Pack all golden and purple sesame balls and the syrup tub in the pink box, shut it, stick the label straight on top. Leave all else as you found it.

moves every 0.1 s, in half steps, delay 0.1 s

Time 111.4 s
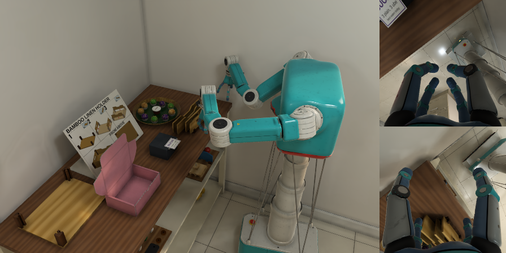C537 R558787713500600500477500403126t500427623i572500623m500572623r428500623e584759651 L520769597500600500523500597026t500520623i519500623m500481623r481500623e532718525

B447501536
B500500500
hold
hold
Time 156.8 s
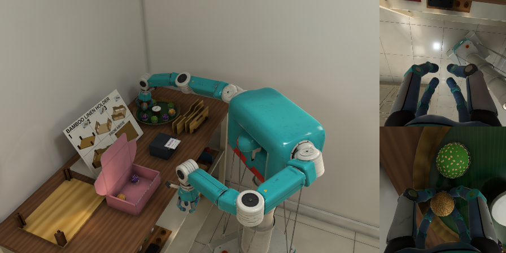C537 R422812718485597521505522403039t500474623i526500623m500526623r474500623e491743671 L494793495500600500456500590026t500520623i519500623m500481623r481500623e548737447

hold
hold
hold
hold
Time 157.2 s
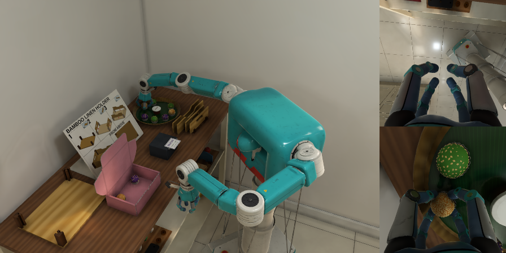C537 R422812718485597521505522403031t500478622i521500622m500522622r478500622e491743671 L494793495500600500456500590026t500520623i519500623m500481623r481500623e548737447

R503498501
hold
hold
hold
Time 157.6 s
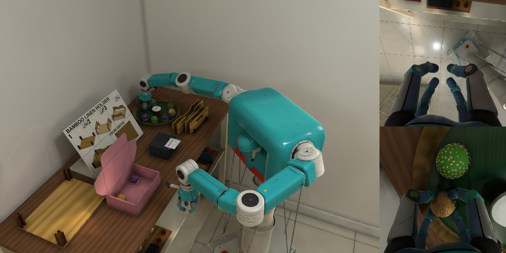C537 R422812718485597521505522403030t500479622i521500622m500522622r478500622e491743671 L494793495500600500456500590026t500520623i519500623m500481623r481500623e548737447

hold
hold
hold
hold
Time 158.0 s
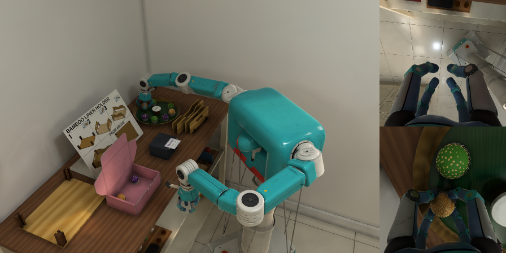C537 R422812718485597521505522403030t500479622i521500622m500522622r478500622e491743671 L494793495500600500456500590026t500520623i519500623m500481623r481500623e548737447

R502480499
R503462497
R507446483
R513442464500498500500
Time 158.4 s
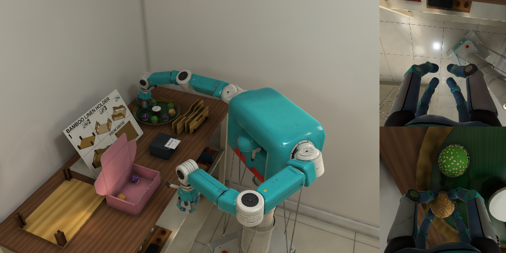C537 R422810718485597521505522403030t500479622i521500622m500522622r478500622e493739674 L494793495500600500456500590026t500520623i519500623m500481623r481500623e548737447

R519452440500494500500
R526466418500494500500
R530474404500494500500
R533478397499492498500
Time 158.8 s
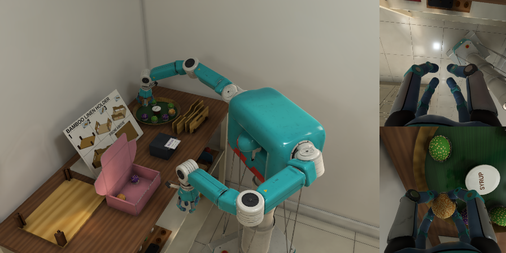C537 R426799706485596521508523403030t500479622i521500622m500522622r478500622e502724682 L494793495500600500456500590026t500520623i519500623m500481623r481500623e548737447

R531480391499492498500
R531482391500494500500
R531482391500494500500
R532484393500494500500
